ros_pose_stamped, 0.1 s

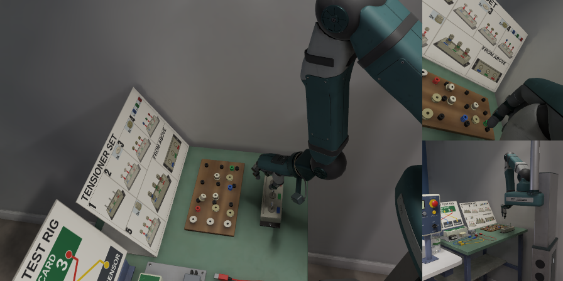R 371 -255 1008, 12 -12 -98, 75 -64 17, 18, tips 15 24 125, 15 70 125, 6 43 74. Camera 476 310 1824, 4 -66 -75, -100 1 -6
pose: {position: {x: 0.3709, y: -0.2554, z: 1.0085}, orientation: {x: 0.905, y: 0.416, z: 0.030, w: 0.082}}
gripper: {position: 0.0176}
thumb: {thumb_x: 0.0146, thumb_y: 0.0241, thumb_z: 0.1248}
index: {index_x: 0.0150, index_y: 0.0700, index_z: 0.1251}
middle: {middle_x: 0.0064, middle_y: 0.0434, middle_z: 0.0739}

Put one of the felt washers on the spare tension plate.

pose: {position: {x: 0.4058, y: -0.2267, z: 0.9858}, orientation: {x: 0.914, y: 0.395, z: 0.081, w: 0.039}}
thumb: {thumb_x: 0.0147, thumb_y: 0.0240, thumb_z: 0.1243}
index: {index_x: 0.0148, index_y: 0.0702, index_z: 0.1251}
middle: {middle_x: 0.0063, middle_y: 0.0434, middle_z: 0.0740}
